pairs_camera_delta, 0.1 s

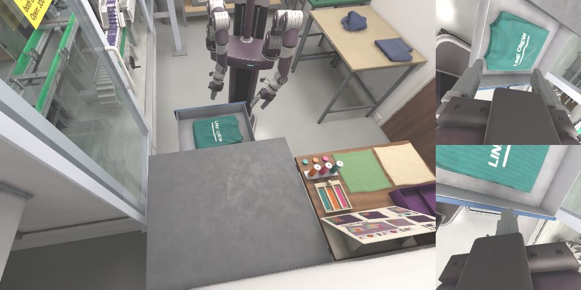R -36 -333 1470, -26 68 68, -72 33 -61, 0. L 249 -245 1316, -47 60 65, -82 -2 -57, 85. Base. Camera 1302, -1 -52 -85

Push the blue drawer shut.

R: position x=-14 y=-5 z=+23 rotation rx=+0.4 ry=-3.2 rz=-5.7 | L: position x=+0 y=+0 z=+0
